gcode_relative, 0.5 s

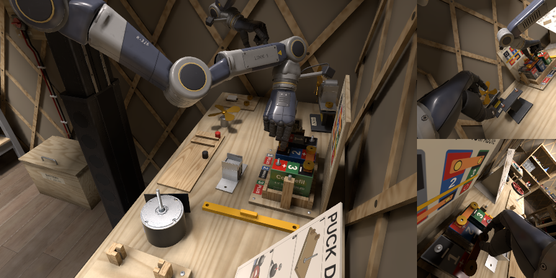R 519 -1 134, 1 0 -100, 9 -100 0, 10, tips 14 29 125, 15 63 126, 7 45 62, -10 43 56, -22 42 51. L 364 346 260, 48 -21 -85, -78 35 -52, 31, tips 15 -15 125, 15 -78 125, 6 -43 74, -10 -41 66, -22 -39 59. Base. Camera 579 -625 574, -34 75 -57, 92 38 -5

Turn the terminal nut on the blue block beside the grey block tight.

T1 G91 G1 X0.8 Y-0.2 Z-0.2 A-0.2 B-0.2 C13.5 S13.9
T1 M100 (thumb) -4.7 -16.7 3.3
T1 M100 (index) -2.3 15.7 3.7
T2 G91 G1 X0.0 Y0.0 Z0.0 A0.0 B0.0 C0.0 S30.3
